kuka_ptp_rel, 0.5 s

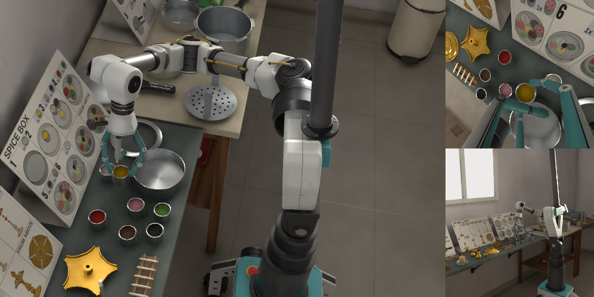R joints 73 35 -54 103 -98 99 -27, 517 -24 106, 2 30 -95, -4 -95 -30, 66, tips 0 53 155, 28 16 201, -28 17 200. Torso joints 250. Camera 246 1029 1479, 0 -66 -76, -99 -9 8

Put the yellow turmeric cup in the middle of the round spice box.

PTP_REL {A1 -4.54, A2 10.02, A3 2.38, A4 11.11, A5 6.93, A6 1.03, A7 -13.27}
GRIP(50.0)
